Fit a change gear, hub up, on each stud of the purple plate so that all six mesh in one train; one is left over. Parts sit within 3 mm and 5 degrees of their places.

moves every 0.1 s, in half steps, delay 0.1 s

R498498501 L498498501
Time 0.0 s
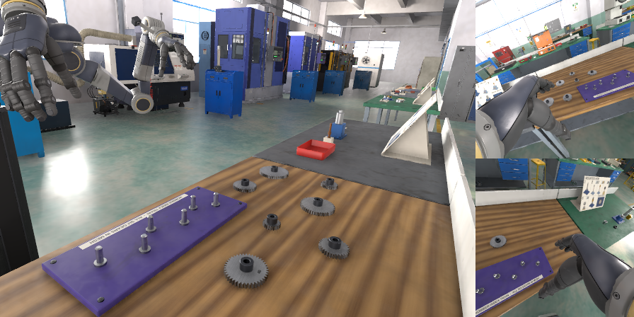C519 R427520369531594514515510402096t515488623i521606624m504606625r487607622l472604602e352501343 L443512506510589455417532545096t515512623i521394624m504394625r487393622l472396602e395547557

Re509514501
Re513526502
Re514524504
hold
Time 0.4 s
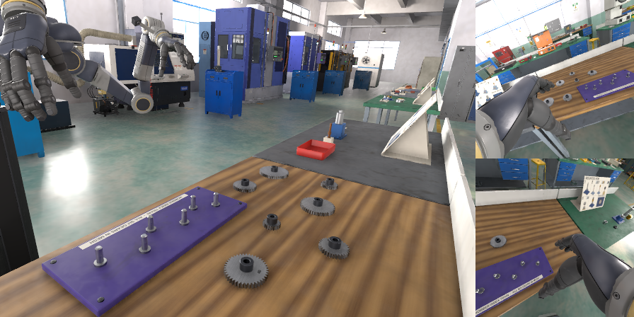C519 R427520369531594514515510402096t515488623i521606624m504606625r487607622l472604602e354505344 L443512506510589455417532545096t515512623i521394624m504394625r487393622l472396602e396547558

hold
hold
hold
B501501498
B507503489
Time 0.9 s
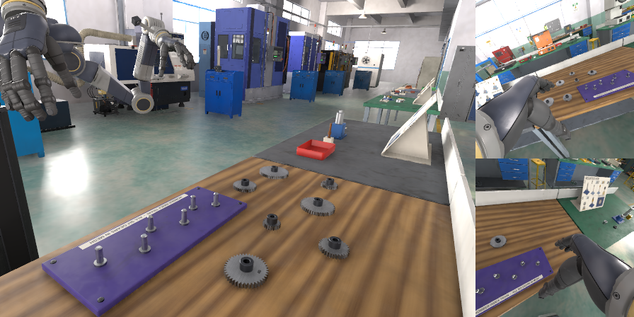C519 R427520368531594514514510402096t515488623i521606624m504606625r487607622l472604602e354505344 L443511506510589455417532545096t515512623i521394624m504394625r487393622l472396602e396547558

R498500501 L498500501 B516506475
B525509461
B532512449
B539514440
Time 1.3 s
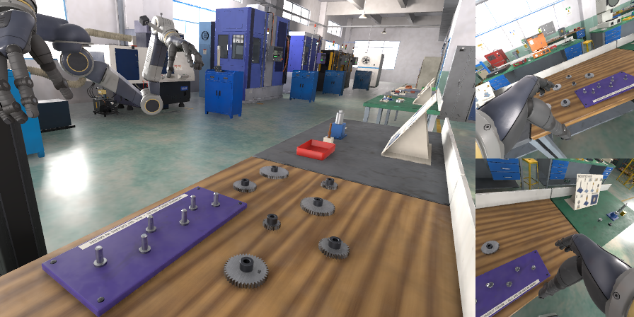C519 R425520358532594511504510401096t515488623i521606624m504606625r487607622l472604602e351505342 L457511493505589454422532554096t515512623i521394624m504394625r487393622l472396602e416547550

B543515433
B545516429
B546516427
B545515430
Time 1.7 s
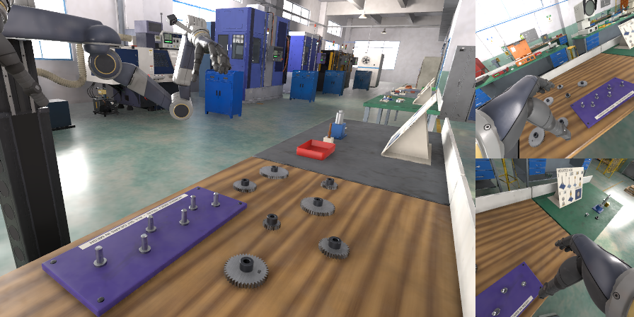C519 R421520340533594503482510402096t515488623i521606624m504606625r487607622l472604602e344505339 L480512464495589454436532569096t515512623i521394624m504394625r487393622l472396602e451547528

B541513436
B535512445
B528510455
B520508468
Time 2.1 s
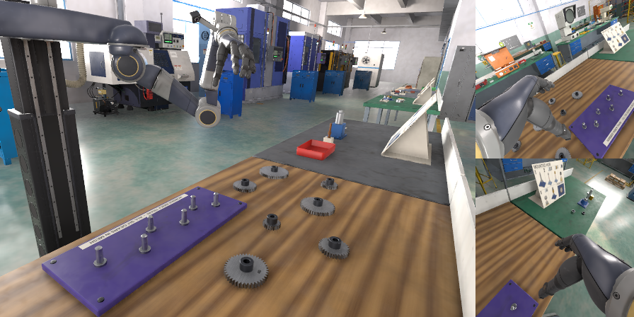C519 R414520324533594498466510407096t515488623i521606624m504606625r487607622l472604602e337505338 L494512437487589456449532580096t515512623i521394624m504394625r487393622l472396602e476547506

B511504482
hold
hold
hold
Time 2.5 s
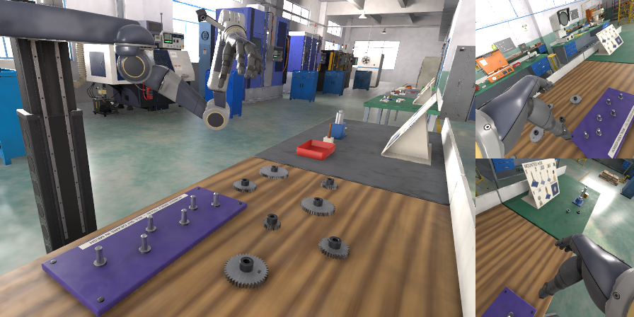C519 R411520322534594497463510408096t515488623i521606624m504606625r487607622l472604602e336505338 L495511432486589456451532581096t515512623i521394624m504394625r487393622l472396602e480547501

hold
hold
hold
hold
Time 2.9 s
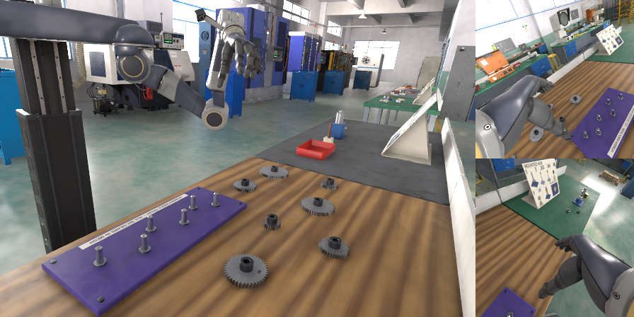C519 R412520322533594497463510408096t515488623i521606624m504606625r487607622l472604602e336505338 L495512432486589456451532581096t515512623i521394624m504394625r487393622l472396602e480547501

hold
hold
Lr500501500
Li501500500m501500500r500518501l500505503
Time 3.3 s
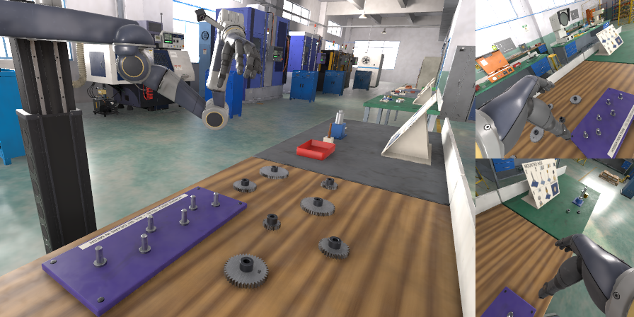C519 R411520322533594497463510408096t515488623i521606624m504606625r487607622l472604602e336505338 L495512432486589456451532581096t515512623i521394624m504394625r487393622l472396602e480547501

Li502500500r501547490l503533506
Li502500500m502500500r502561461l507560489
Lr502542450l507555459
Lr501515459l502527455
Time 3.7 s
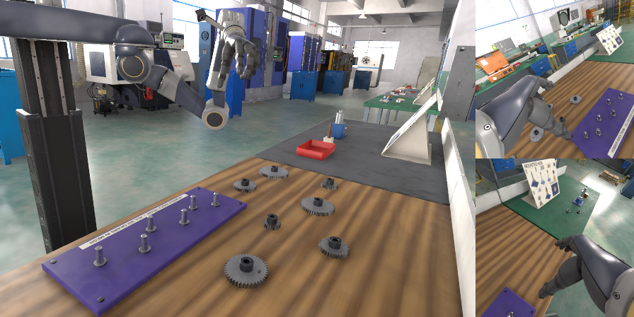C519 R412520322533594497463510408096t515488623i521606624m504606625r487607622l472604602e336505338 L495512432486589456451532581096t515512623i523395624m506394625r489458585l478457589e480547501

Lr501502482l501504474
Ll500499491
L499500503t500497501i500506501m500503500r500500498l501499496
L505510509500496500500t500489501i500515501m500512500e495504516
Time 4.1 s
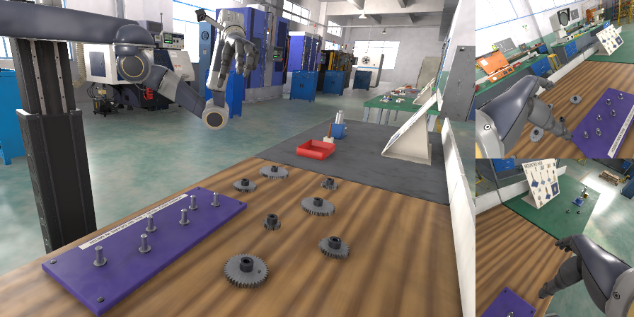C519 R412520322533594497463510408096t515488623i521606624m504606625r487607622l472604602e336505338 L495512432486589456451532581096t515512623i523397625m506395625r490460567l479461561e480547501

L512520517501490502500t500488501i500514501m500512500r500500499e487510536
L519536532501480504500t500488500i501511500m500512500l500500499e476522537
L526548542504472505500t500489500i501511500m500512500e468536530
L529552543504468507500t500487500i500511500m500512500
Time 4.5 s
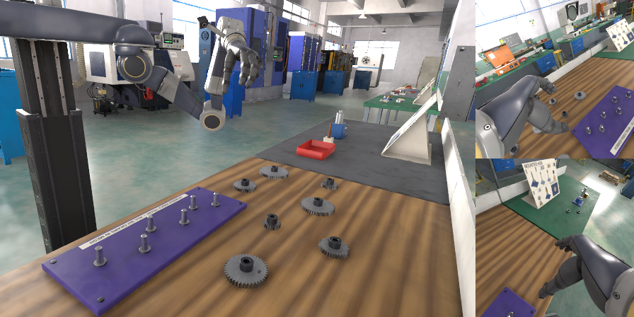C519 R411520322533594497463510408096t515488623i521606624m504606625r487607622l472604602e336505338 L500519438489589456439530574068t515496624i524414626m506411625r490460566l479461560e475553508

L528548541504466507500t500489500i500504500m500511500
L525544538504464507500t500496500i500503500m500505500
L522542535504464507500t500497500m500503500
L521540533506464506500t500496499i500504499m500502499
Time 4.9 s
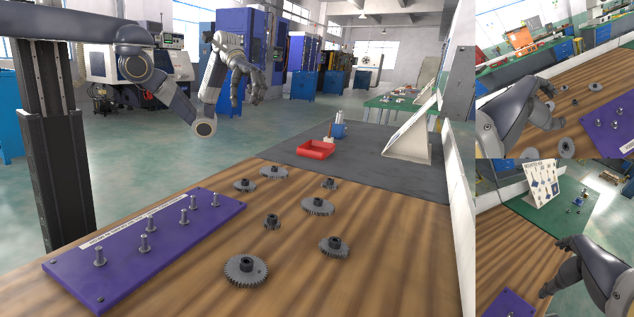C519 R412520322533594497463510408096t515488623i521606624m504606625r487607622l472604602e336505338 L506530447496590456420524556051t515487624i524421626m506421625r490460566l479461560e468560511

L521538533506466506500t500499500i500501500m500501500
L521536531504466505500t500499500
L518536530504464505500t500501500
L519534532504464507500
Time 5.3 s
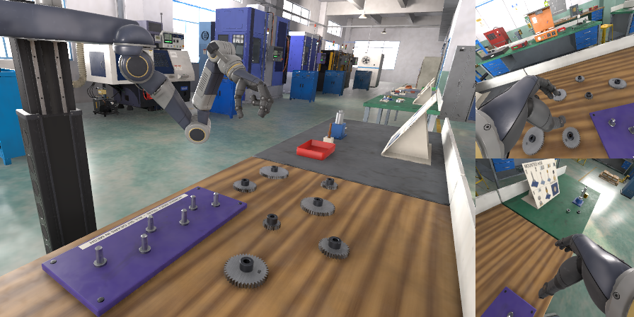C519 R412520322533594497463510408096t515488623i521606624m504606625r487607622l472604602e336505338 L511538453503591459407518533048t515484624i524422626m506422625r490460566l479461560e462565512

L520534529506466506500
L520536529506466506500e484510503
L520536529504464507500
L520534529504464507500
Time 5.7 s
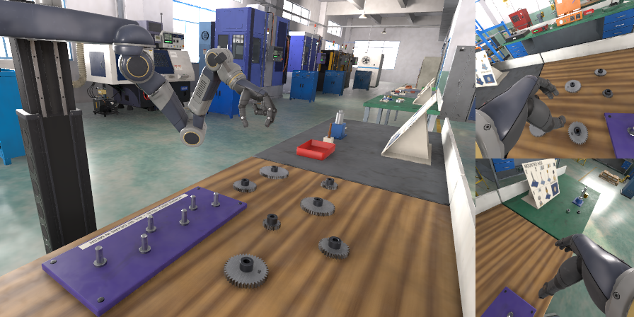C519 R412520322533594497463510408096t515488623i521606624m504606625r487607622l472604602e336505338 L516546460508593464401512507048t515485624i524422626m506422625r490460566l479461560e458568512

L520534527504466507500
L520536529504466507500
L520538529506464506500
L520538529506464506500
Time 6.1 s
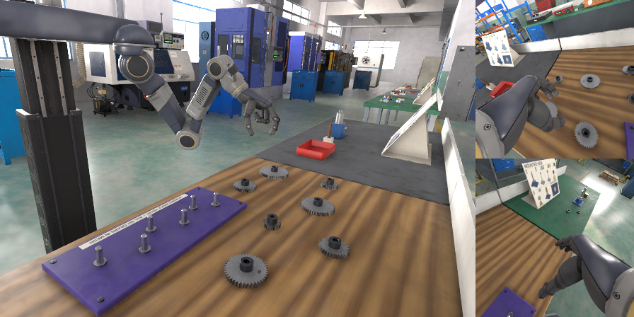C519 R412520322533594497463510408096t515488623i521606624m504606625r487607622l472604602e336505338 L521555466512595470402507481048t515485624i524422626m506422625r490460566l479461560e455571510

L521540531504464505500
L523542532504466507500
L526544536504466507500
L527550537504464507500
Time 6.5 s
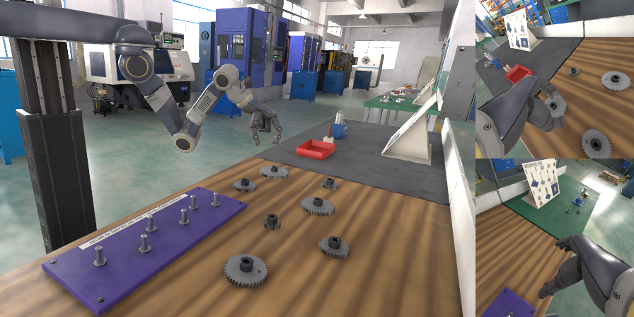C519 R411520322533594497463510408096t515488623i521606624m504606625r487607622l472604602e336505338 L526564474514596477410503456048t515485624i524422626m506422625r490460566l479461560e453572508

L528554539504464507500
L530554539506468504500
L527554537503474503500
L518542528503482503500
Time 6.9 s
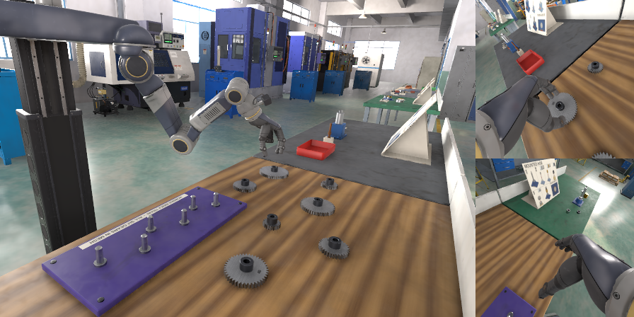C519 R412520322533594497463510408096t515488623i521606624m504606625r487607622l472604602e336505338 L533577482515597483423500436048t515485624i524422626m506422625r490460566l479461560e451574507

L511526520503490501500
L505512509500496500500
hold
hold
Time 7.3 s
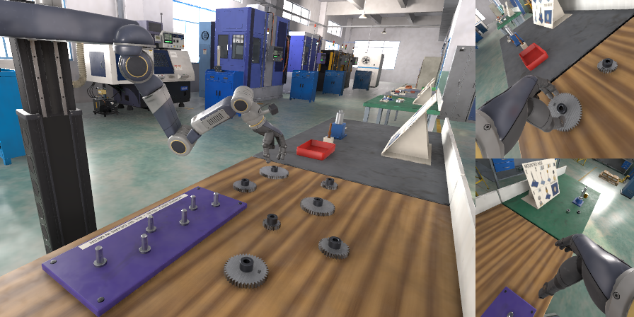C519 R411520322533594497463510408096t515488623i521606624m504606625r487607622l472604602e336505338 L534580485515598484426500432048t515485624i524422626m506422625r490460566l479461560e450575506

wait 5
L499504503t500495500i500506500m500505500
L499514504
L499522504i500506500m500505500
L501526502t500496500i500506500m500505500
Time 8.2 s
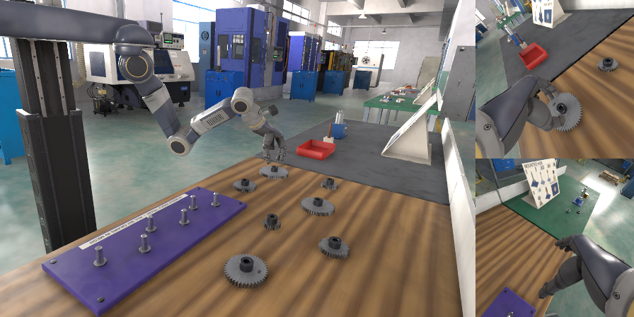C519 R412520322533594497463510408096t515488623i521606624m504606625r487607622l472604602e336505338 L535582485515598484426500432039t515481624i524427626m506426625r490460566l479461560e448576506

L500526500i500506500m500505500
L498524501t500497500i500506500m500505500
L499516503t500496500i500506500m500505500
L499508503i500506500m500505500
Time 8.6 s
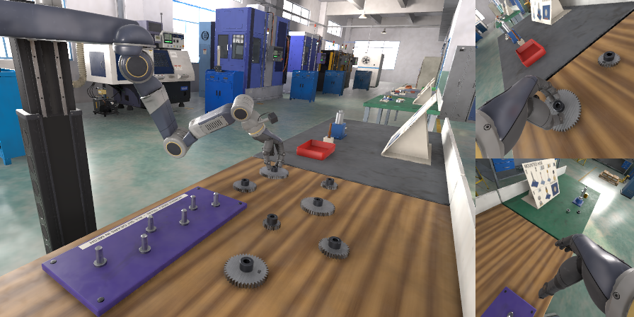C519 R412520322533594497463510408096t515488623i521606624m504606625r487607622l472604602e336505338 L535588485515598484426500432029t515477624i524434626m506432625r490460566l479461560e445577505

L498502501t500496500i500502499m500505500
Lt500496500m500505500
Lt499496500m500505500
Lt499496500m500501500
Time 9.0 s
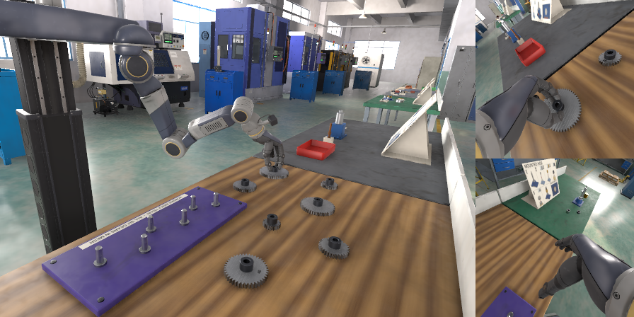C519 R412520322533594497463510408096t515488623i521606624m504606625r487607622l472604602e336505338 L535589485515598484426500432021t516473624i524436625m506438626r490460566l479461560e445577505

Lt500499500i499500500m500501499
Lt501491498i499505499m500506498r500500499l500500499
Lt502481494i498510497m500511495r500500497l500500497
Lt502483494l501500497
Lt502481494i498510497m499512495r500500497
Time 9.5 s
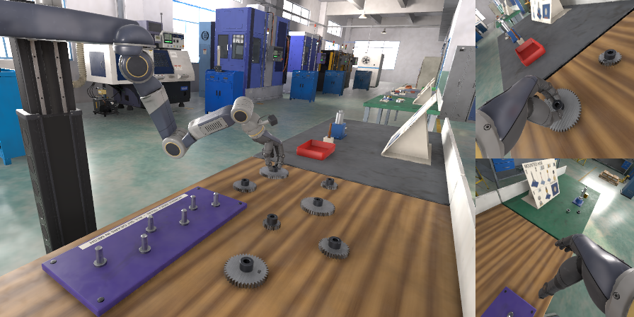C519 R412520322533594497463510408096t515488623i521606624m504606625r487607622l472604602e336505338 L535589485515598484426500432017t515470624i523437625m506438626r490460563l479461557e445577505

Lt501484495i499509497m499510495r500500497l501499498
L498496501l501499498
L496484501t502483494r500500497l500500498
L496464501t502484495m500509496l500500498
L494436494t502481494i498510497m500510496r500499497l500500498e537480509
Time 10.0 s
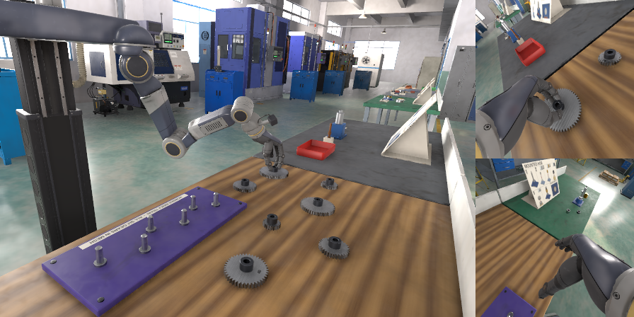C519 R412520322533594497463510408096t515488623i521606624m504606625r487607622l472604602e336505338 L534587485514598484426500432017t515470624i524437625m506439625r490460560l479460554e447577505

L484412482500504500500t502479493i498511497m500511496l500499498e547474510
L468418460500508500500t503476491i498512496m500512495l500499498e540480500
L455442439502512499500t503477491r500499499e527488487
L445470423502516499500l500499499e511498482
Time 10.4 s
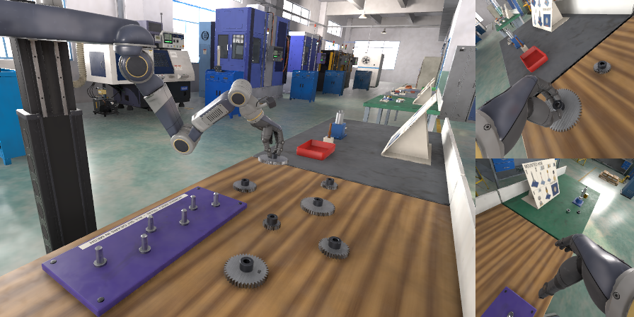C519 R412520322533594497463510408096t515488623i521606624m504606625r487607622l472604602e336505338 L530572479514598484424500435016t515469624i524437625m506440625r490459557l478459552e454573505

L442486420500520500500r499499499e501504479
R498500501 L440494421501522502500e499508477
L442494420500524500500e501504479
L442496420500526500500e501502479
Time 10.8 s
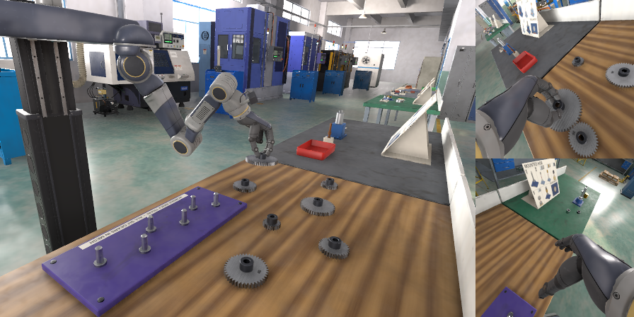C519 R412520322533594497463510408096t515488623i521606624m504606625r487607622l472604602e336505338 L518570461511598483415501448016t515469624i524437625m506440625r490458556l478458551e454574500

L442496420501526502500e505500475
L440496421501526502500e510498473
L441494418500528500500e512496473
L442494420500528500500e513494470
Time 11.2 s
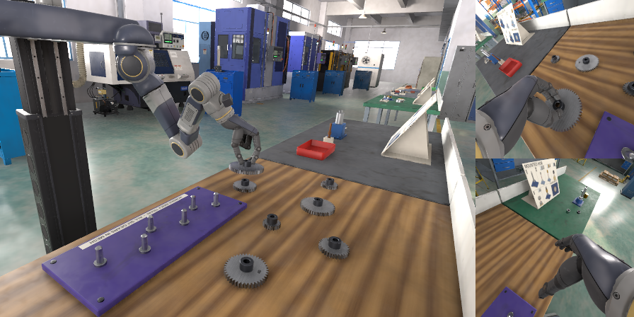C519 R412520322533594497463510408096t515488623i521606624m504606625r487607622l472604602e336505338 L505570442507598482406501466016t515469624i524437625m506440625r490458556l478458551e455574495

L442494420500528500500e516492465
L442496420501528502500e517490463
L442496420501526502500e518488458
L442496420500524500500e517486455
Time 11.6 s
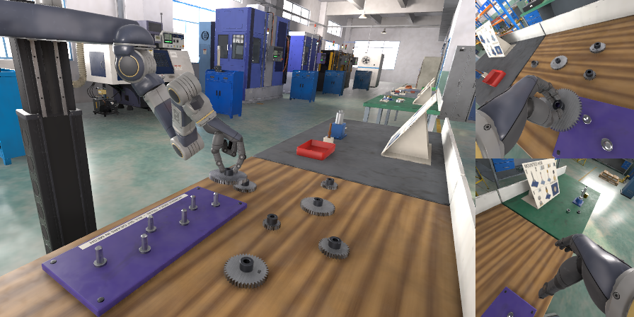C519 R412520322533594497463510408096t515488623i521606624m504606625r487607622l472604602e336505338 L493570424503598482401500487016t515469624i524437625m506440625r490458556l478458551e458572487

L442496420500524500500e515484451
L445496421500522500500e512482448
L443498422500520500500e508482447
L448502431500516500500e503484451
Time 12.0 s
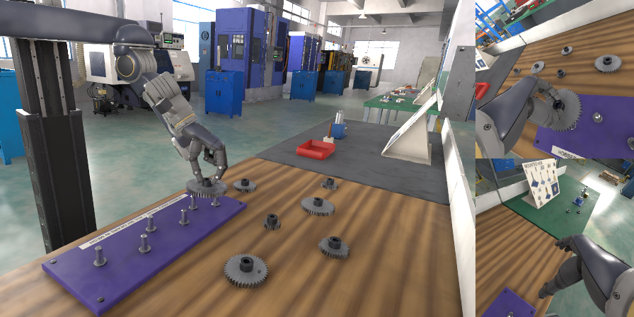C519 R412520322533594497463510408096t515488623i521606624m504606625r487607622l472604602e336505338 L481571406500598483400501504016t515469624i524437625m506440625r490458556l478458551e461568475

L458506442500512500500e499490458
L471508463e498496475
L484508482498504501500e499498490
L494502496
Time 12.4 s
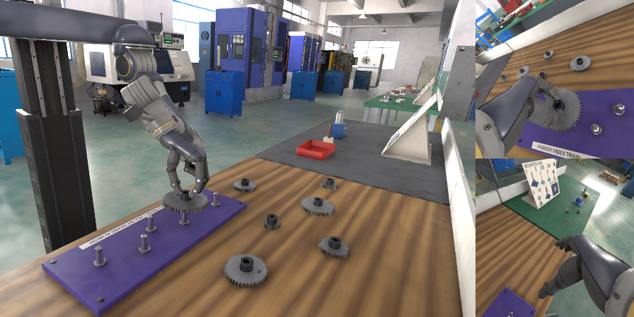C519 R411520322533594497463510408096t515488623i521606624m504606625r487607622l472604602e336505338 L472573394499599483401500512016t515469624i524437625m506440625r490458556l478458551e460567469

hold
hold
hold
hold
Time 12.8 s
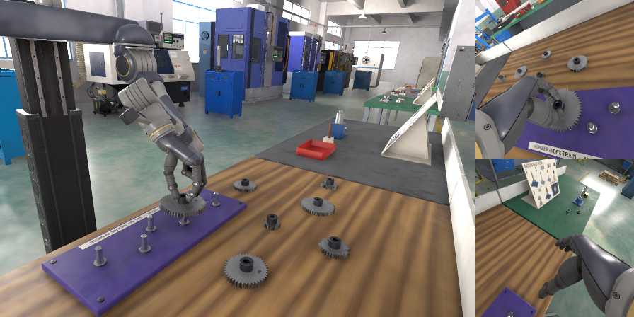C519 R412520322533594497463510408096t515488623i521606624m504606625r487607622l472604602e336505338 L472574394498599483401500512016t515469624i524437625m506440625r490458556l478458551e460567469

L499496503
hold
L499496504
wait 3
L500496500502500493500
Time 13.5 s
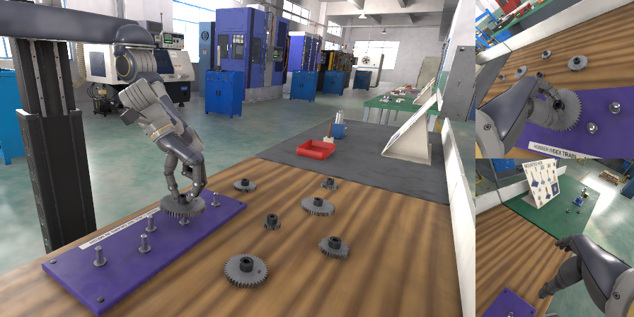C519 R412520322533594497463510408096t515488623i521606624m504606625r487607622l472604602e336505338 L472574394498598483401500512016t515469624i524437625m506440625r490458556l478458551e460567470

L500500500503500489500
L498502501503500491500
L499504503
L499506503
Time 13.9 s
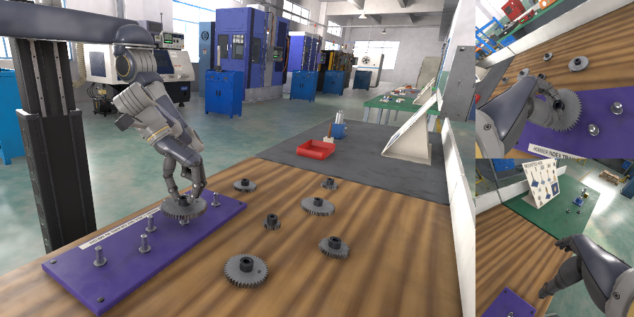C519 R412520322533594497463510408096t515488623i521606624m504606625r487607622l472604602e336505338 L472575393504599485401506512016t515469624i524437625m506440625r490458556l478458551e460567469

L499510503
L499512503
L499516504t503478492i498513495r500499499
L499516504
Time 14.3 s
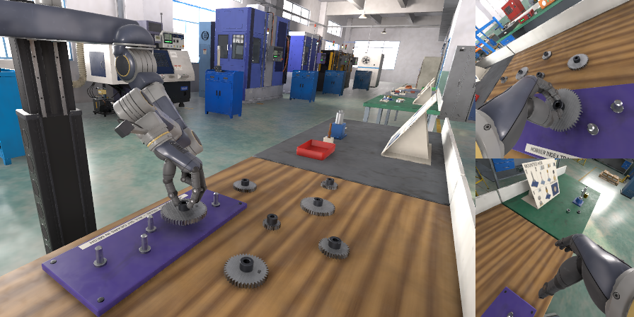C519 R412520322533594497463510408096t515488623i521606624m504606625r487607622l472604602e336505338 L472579393504599485401506512016t515469624i524437625m506440625r490458556l478458551e458569471

L499514503
L499512503
L499508503
L499504503
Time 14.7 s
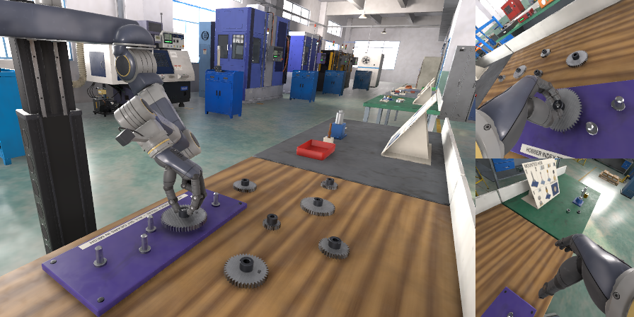C519 R412520322533594497463510408096t515488623i521606624m504606625r487607622l472604602e336505338 L472583393504599485401506512016t515469624i524437625m506440625r490457556l478458551e457570473

L499500503
L499498503
hold
hold
L501498502t502483495i498510497m499509496
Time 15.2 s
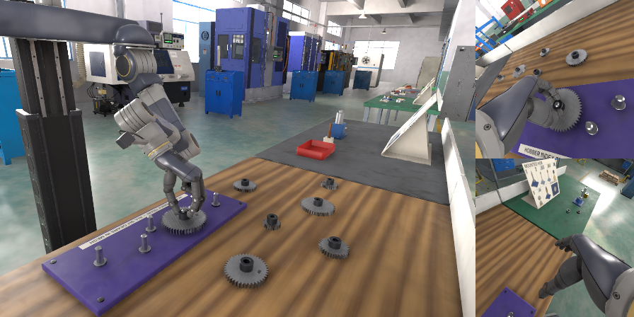C519 R412520322533594497463510408096t515488623i521606624m504606625r487607622l472604602e336505338 L472584393504599485401506512016t515470624i524437625m506440625r490457556l478458551e456571473

L501496502t501494499i499503499m500503499
L499484503t500501500i500499500m500499500
L501468502t500501500i500498500m500497500
L514450504500498500500t500502500i500497500m500496500
L534440508498494501500t500508500i500491500m500489500r500501502l500501502e532470483
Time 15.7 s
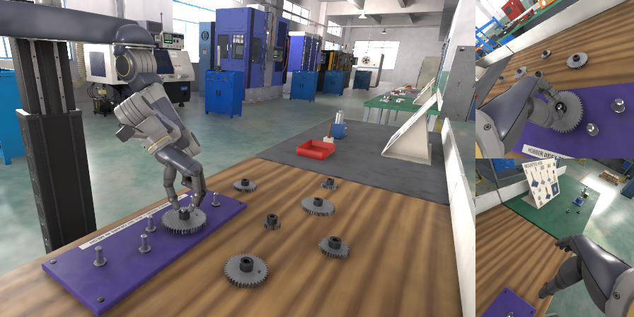C519 R411520322533594497463510408096t515488623i521606624m504606625r487607622l472604602e336505338 L474577393504599485401506512020t515471624i524435625m506437625r490457556l478458551e459568470

L561456512494488502500t500513500i500487500m500485500r500501504l501502503e530474496
L583478515492482503500r500503505l501502506e522486510
L592492516491478503500r500501506l500501503e515492514
L592496516488474502500l500500502e513494513
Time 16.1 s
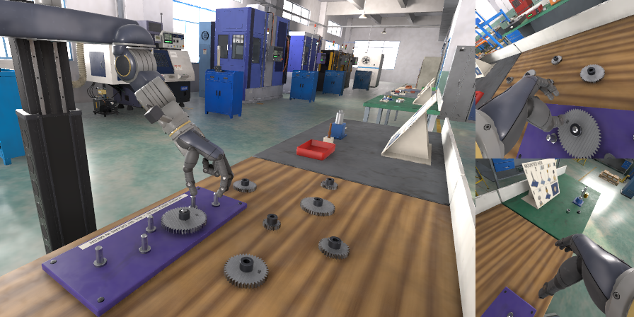C519 R412520322533594497463510408096t515488623i521606624m504606625r487607622l472604602e336505338 L490571396505598480400505499046t515484624i524422625m506423625r490460562l478460556e464564471

L590500517488472502500r500499503l500500502e512492511
L590502517488474502500i499500500r500500502
L591508514490476501500r500500502
L587518514490478501500l501500501
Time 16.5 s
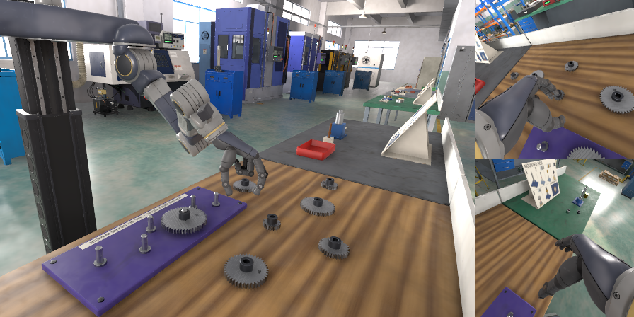C519 R411520322533594497463510408096t515488623i521606624m504606625r487607622l472604602e336505338 L510572398507596473402502479047t515484624i524422625m506422625r490460565l478460558e467563473

L571528512492482501500l501500501
L554536512496488499500
L532532508497494499500l500501501
L514522504
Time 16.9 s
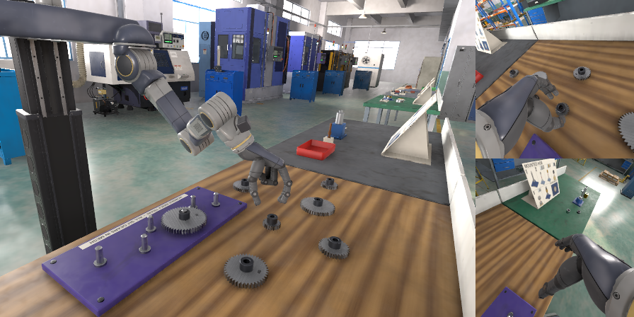C519 R412520322533594497463510408096t515488623i521606624m504606625r487607622l472604602e336505338 L523579400509595470405500470047t515484624i523422625m506422625r490459566l479461559e467563475

L503512503l500500501
hold
hold
hold
hold
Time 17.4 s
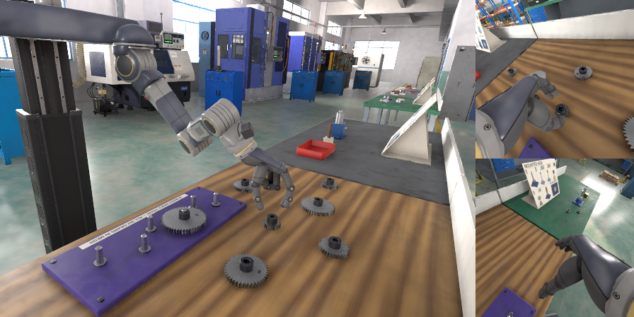C519 R412520322533594497463510408096t515488623i521606624m504606625r487607622l472604602e336505338 L524580400510595470405500470047t515484624i523422625m506422625r490459566l478461560e466564475

hold
L500504500t500495500i500505500m500505500
L500512500
L499522503i500504500m500505500
L499526503t500496500i500504500m500505500
L501526502i500504500m500505500e500504506
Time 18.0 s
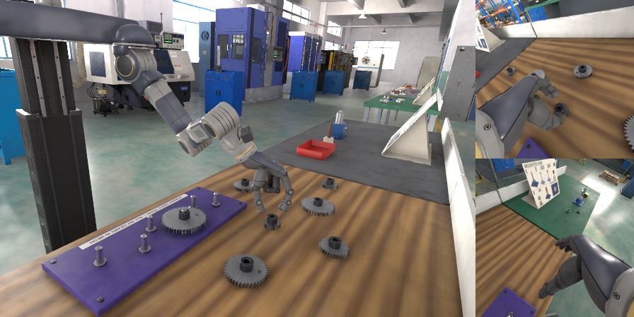C519 R412520322533594497463510408096t515488623i521606624m504606625r487607622l472604602e336505338 L524584400510595470405500470037t515480624i523427625m506428625r490459566l478461560e465565476

L501522502t500497500i500504500m500505500
L499514503t500497500i500504500m500505500
L499508503t500496500i500504500m500505500
Lt500496500i500504500m501505500
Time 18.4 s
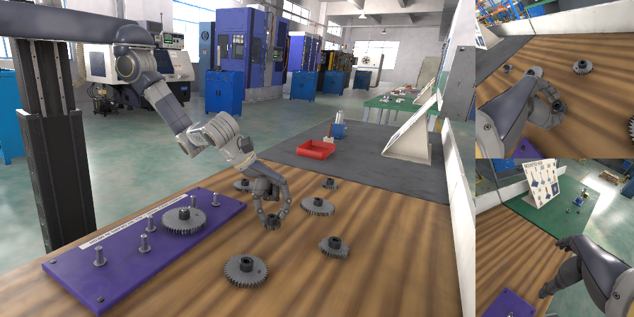C519 R412520322533594497463510408096t515488623i521606624m504606625r487607622l472604602e336505338 L524588400510595470405500470028t515476624i523432625m506434626r490459566l478461560e464566477

Lt500496500i500504500m501505500
Lt500496500i500504500m500500499
Lt500501500i500504500m500499499
Li500505500
